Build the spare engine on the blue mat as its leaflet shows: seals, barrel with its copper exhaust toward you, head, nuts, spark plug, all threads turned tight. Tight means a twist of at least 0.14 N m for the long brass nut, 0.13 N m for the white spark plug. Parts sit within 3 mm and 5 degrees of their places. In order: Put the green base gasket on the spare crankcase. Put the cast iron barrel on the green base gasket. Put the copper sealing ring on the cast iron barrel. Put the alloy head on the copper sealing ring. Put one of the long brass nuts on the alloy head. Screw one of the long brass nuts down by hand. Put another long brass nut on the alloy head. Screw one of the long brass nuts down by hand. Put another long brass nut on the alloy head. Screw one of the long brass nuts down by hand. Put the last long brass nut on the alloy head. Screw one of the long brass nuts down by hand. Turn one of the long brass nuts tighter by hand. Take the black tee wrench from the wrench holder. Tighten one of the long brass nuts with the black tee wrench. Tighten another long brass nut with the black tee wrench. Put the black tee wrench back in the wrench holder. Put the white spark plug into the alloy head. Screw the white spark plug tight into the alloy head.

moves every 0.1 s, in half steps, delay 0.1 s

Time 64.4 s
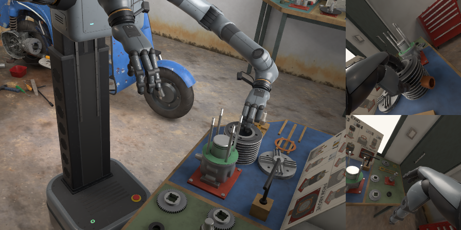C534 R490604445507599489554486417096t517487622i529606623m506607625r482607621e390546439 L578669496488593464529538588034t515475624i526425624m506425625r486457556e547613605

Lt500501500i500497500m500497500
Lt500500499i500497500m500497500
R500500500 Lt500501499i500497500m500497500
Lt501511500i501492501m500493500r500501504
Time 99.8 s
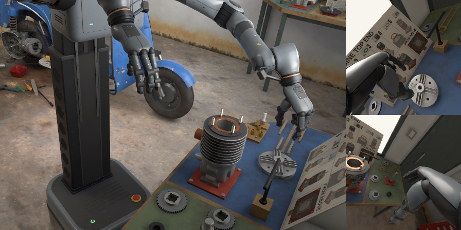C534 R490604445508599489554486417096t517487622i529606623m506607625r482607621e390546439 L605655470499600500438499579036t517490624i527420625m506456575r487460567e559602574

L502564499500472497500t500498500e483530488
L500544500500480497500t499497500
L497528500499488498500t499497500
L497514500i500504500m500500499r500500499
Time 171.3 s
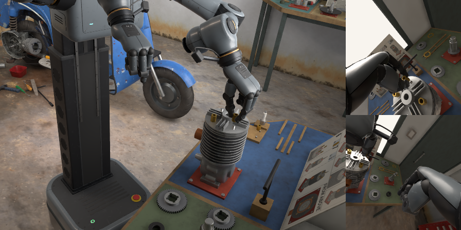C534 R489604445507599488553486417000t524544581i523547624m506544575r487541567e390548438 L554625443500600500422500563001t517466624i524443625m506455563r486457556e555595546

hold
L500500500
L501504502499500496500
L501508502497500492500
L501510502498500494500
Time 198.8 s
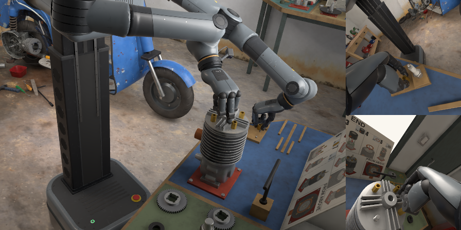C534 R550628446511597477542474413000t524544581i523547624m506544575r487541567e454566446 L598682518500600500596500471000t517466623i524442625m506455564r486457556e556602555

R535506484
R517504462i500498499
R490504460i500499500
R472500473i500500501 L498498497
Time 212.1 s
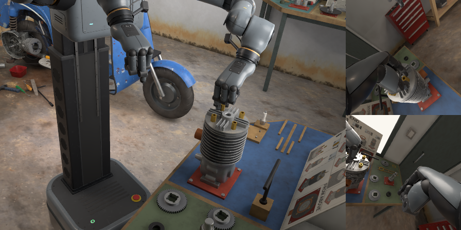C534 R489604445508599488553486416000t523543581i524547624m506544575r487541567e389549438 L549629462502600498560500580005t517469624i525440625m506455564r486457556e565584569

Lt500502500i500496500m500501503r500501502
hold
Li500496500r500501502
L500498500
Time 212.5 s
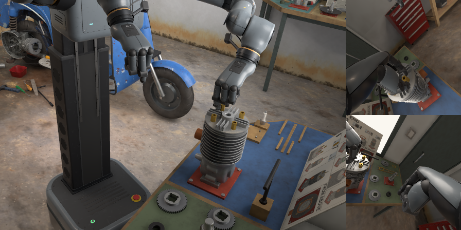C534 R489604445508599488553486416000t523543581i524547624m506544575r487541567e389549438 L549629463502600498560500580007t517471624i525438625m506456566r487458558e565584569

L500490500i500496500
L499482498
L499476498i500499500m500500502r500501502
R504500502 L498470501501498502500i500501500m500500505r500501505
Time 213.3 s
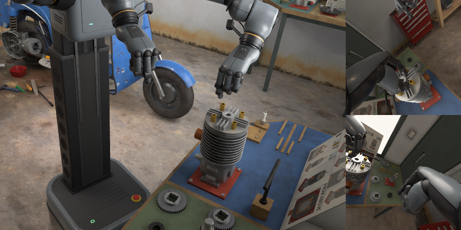C534 R495606447508599487551484416000t523543581i524547624m506544575r487541567e398550435 L550618464499600499554502584008t517471624i525436625m506456573r487460565e565579571

R591534534495506496500 L562496539498478511500
R600538537493506498500 L578500551498474514500
R603540540493506498500 L587498560496470515500e497482570
R597538540494506495500 L592498563498466517500
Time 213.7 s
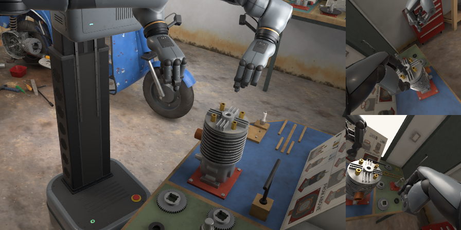C534 R517615454509598482547480414000t523543581i524547624m506544575r487541567e427557434 L566617474490599495536508593008t517471624i525436625m506456574r487460566e565577585

R589534536494506495500 L594498565499466516500
R580530530495504496500 L590498563498468514500
R565526524496504495500 L583498558498470514500
R548520517498504497500 L577498552498472514500
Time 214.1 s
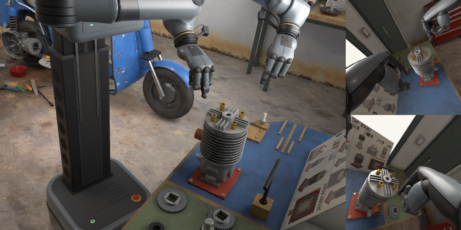C534 R534622461511597478543475413000t523543581i524547624m506544575r487541567e447562442 L586616488480597490510513599008t517471624i525436625m506456575r487460566e563574596

R531512512 L561500542498478511500
R519506506499500498500 L546500531499484508500e496486515
L530500520501490504500e498490511
L517498512501494502500
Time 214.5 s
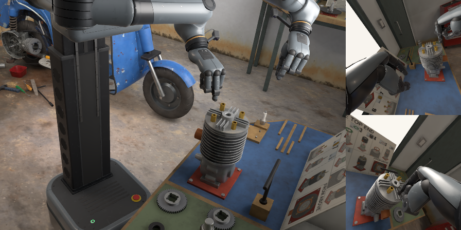C534 R539623463511597477542474413000t523543581i524547624m506544575r487541567e452563445 L597616495475596485497514599008t517471624i525436625m506456575r487460566e562572600

hold
hold
hold
R512512519 L500500500
R526522535
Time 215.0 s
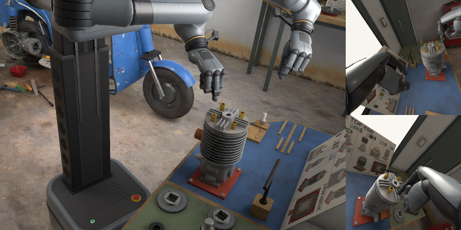C534 R540623463511597477542474413000t523543581i524547624m506544575r487541567e453564445 L597616496475596486496514599008t517471624i525436625m506456575r487460566e562573600

R539522526
R546514505
R533508480
R511504462 L499500498
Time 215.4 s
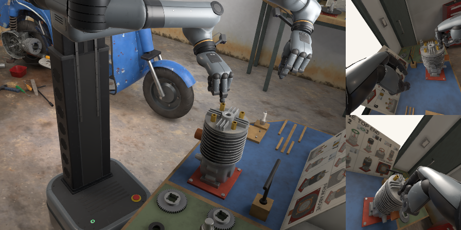C534 R548628467511597477542474413000t523543581i524547624m506544575r487541567e460566450 L597616496475596486496514599008t517471624i525436625m506456575r487460566e562573600

R488502461
R474500475
R468500497
R467498520i500499500
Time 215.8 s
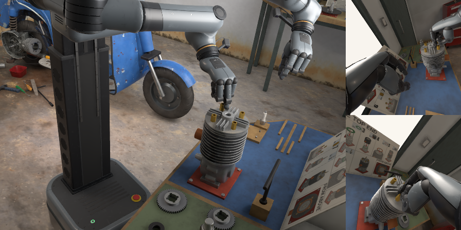C534 R546628460511597477542474413000t524544581i524549624m506544575r487541567e455566447 L598616495475596486496514599008t517471624i525436625m506456575r487460566e562573600

R479494538
R496490548i500496499
R522494536i500495498
R541504512i500497499e528514521
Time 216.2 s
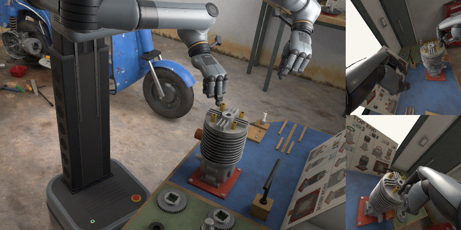C534 R543627466512597477542474413000t524544581i524548624m506544575r487541567e458565449 L597616495475596486496514599008t517471624i525436625m506456575r487460566e562573600

R535508484i500499500 L503502500
R513506460i500501500
R487502460
R472500476
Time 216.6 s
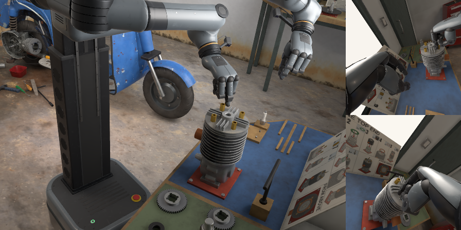C534 R549628462511597477542474413000t524544581i523547624m506544575r487541567e458567449 L598616496475596486495514599008t517471624i525436625m506456575r487460566e562572600

R466500498i500501500
R468498521500500500500 L497498500
R480492540
R497490550i500497499
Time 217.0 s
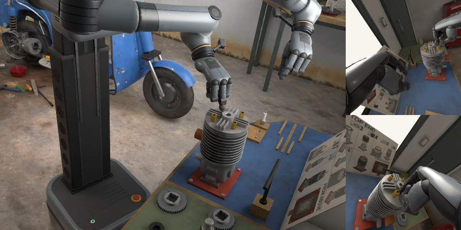C534 R543628461511597476542474413000t524544581i524550625m506544575r487541567e455566447 L597616495475596486496514599008t517471624i525436625m506456575r487460566e562572600

R524496535
R542504509
R533506480 L503502500
R513504460
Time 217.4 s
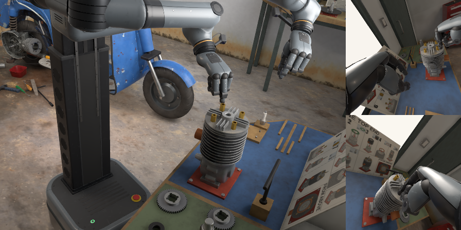C534 R548628467511597476542474413000t524544581i523547624m506544575r487541567e460566450 L597616496475596486496514599008t517471624i525436625m506456575r487460566e562572600

R488502461
R472500476
R466500498e480502483
R468498521e491504492
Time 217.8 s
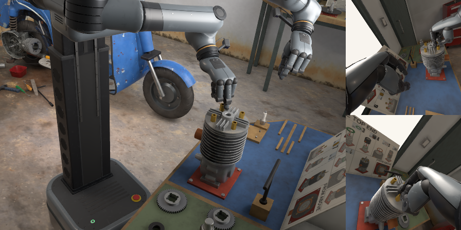C534 R546628460511596476542474413000t524544581i524549624m506544575r487541567e455566447 L597616496475596486496514599008t517471624i525436625m506456575r487460566e562573600

R482494539
R496490548i500496499
R522494536i500497499
R541506512
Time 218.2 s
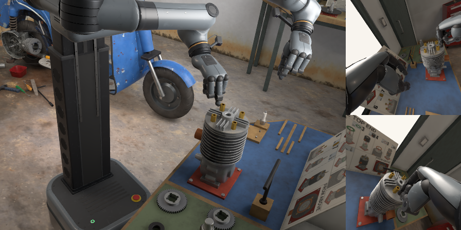C534 R543627466512597477542474413000t524544581i524547624m506544575r487541567e458566449 L597616495475596486496514599008t517471624i525436625m506456575r487460566e562572600

R535510484 L503502500
R513506460i500500501 L499500496
R487500460
R471498474
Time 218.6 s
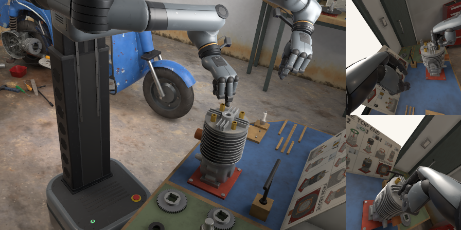C534 R549628462511597476542474413000t524544581i524548624m506544575r487541567e458567449 L598616496475596486495514599008t517471624i525436625m506456575r487460566e562573600

R467500500
R471498522i500497499
R483494538
R498490547i500494498
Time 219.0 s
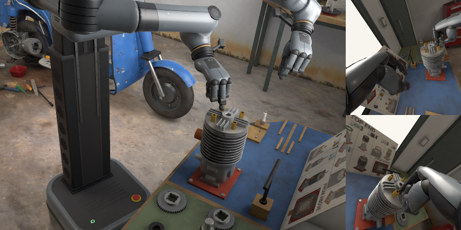C534 R543628461511597476542474413000t524544581i524550625m506544575r487541567e455565447 L597616495475596486496514599008t517471624i525436625m506456575r487460566e562573600

R524494535
R542504509i500498499
R534508482i500499500
R514506462e495510494
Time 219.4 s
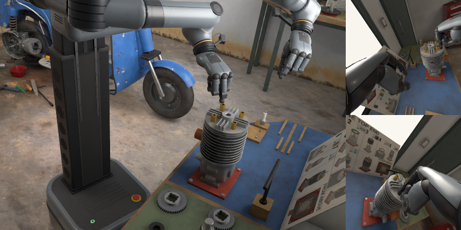C534 R548628467511597476542474413000t524544581i523547624m506544575r487541567e460566450 L597616496475596486496514599008t517471624i525436625m506456575r487460566e562573600

R488502461
R472498473
R468500497i500499500
R468498521
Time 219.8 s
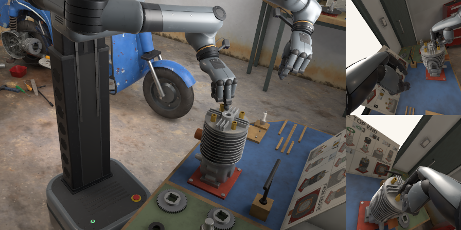C534 R546628460511597477542474413000t524544581i524550625m506544575r487541567e455566447 L597616495475596486495514599008t517471624i525436625m506456575r487460566e562573600

R480494537
R498490547
R524496535i500495498 L501500504
R540506510i500498499
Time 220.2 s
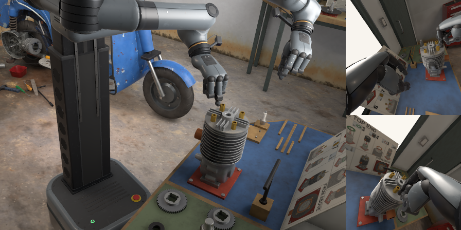C534 R543627466512597477542474413000t524544581i524547624m506544575r487541567e458566449 L597616495475596486496514599008t517471624i525436625m506456575r487460566e562573600

R533508480i500499500
R513504460i500501500
R488500461
R474498475i500499500
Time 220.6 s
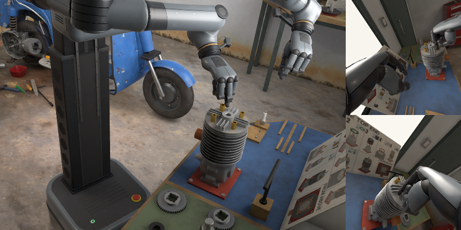C534 R549629462511597477542474413000t524544581i523547624m506544575r487541567e458566449 L598616496475596486495514599008t517471624i525436625m506456575r487460566e562573600

R468500497i500499500
R470498520i500501500e491504492
R480494537i500497499
R496492545i500494498
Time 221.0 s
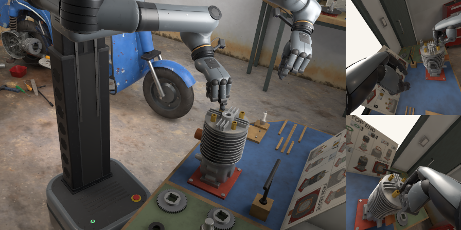C534 R543628461511596476542474413000t524544581i524553626m506544575r487541567e455566447 L597616495475596486496514599008t517471624i525436625m506456575r487460566e562572600

R523496538i499494498
R541504512
R534508482i500499500
R513506460
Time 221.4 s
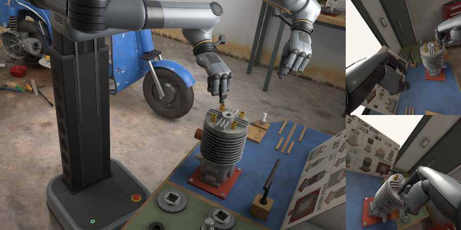C534 R548628467511597476542474413000t524544581i523547624m506544575r487541567e460567450 L597616496475596486496514599008t517471624i525436625m506456575r487460566e562572600

R488502461
R472498476
R466500498
R468498517 L497498500
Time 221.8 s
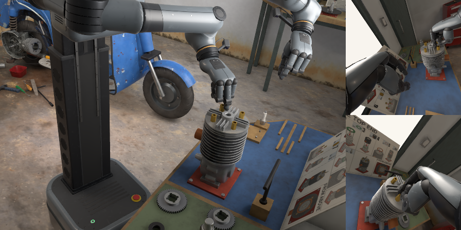C534 R546629460511597476542474413000t524544581i524550625m506544575r487541567e455566447 L597616496475596486495514599008t517471624i525436625m506456575r487460566e562572600

R470494517i500497499 L498498501
R474490512
R484490505i500497499
R494496502i500498499
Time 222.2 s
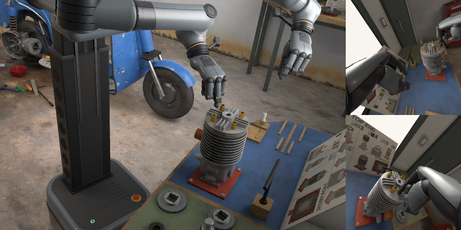C534 R540627462512597477542474413000t524544581i524548624m506544575r487541567e453565445 L597616496475596486496514599008t517471624i525436625m506456575r487460566e562572600

hold
hold
R510498517 L500500500
R522496533i500499500
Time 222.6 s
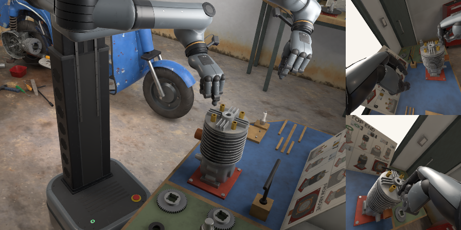C534 R540627463511597477542474413000t524544581i523546623m506544575r487541567e454565446 L597616495475596486496514599008t517471624i525436625m506456575r487460566e562572600

R538502527
R545510506i500500501
R533512480e512514509
R513506460e494510492
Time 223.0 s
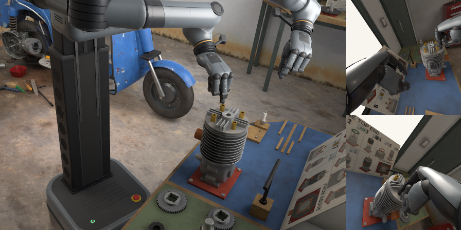C534 R548628467511597476542474413000t524544581i524548624m506544575r487541567e460567450 L597616496475596486496514599008t517471624i525436625m506456575r487460566e562572600

R491502462e480500483
R474500475e474496479
R467500500e477500482
R470498520e488500491
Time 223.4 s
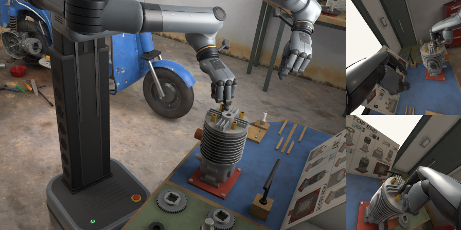C534 R546629459511597476542474413000t524544581i524549625m506544575r487541567e455567447 L597616495475596486496514599008t517471624i525436625m506456575r487460566e562572600

R480492537i500496499
R496490545i500494498
R522494536
R541504512
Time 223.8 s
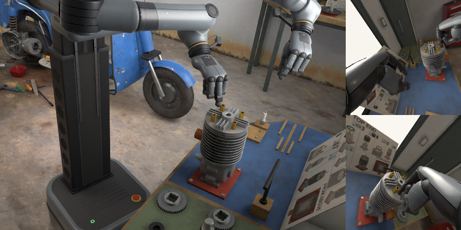C534 R543627466512597477542474413000t524544581i523547624m506544575r487541567e458566449 L597616495475596486496514599008t517471624i525436625m506456575r487460566e562572600

R535508484i500499500 L503502500
R513506460i500499500
R487502460i500499500
R472500476
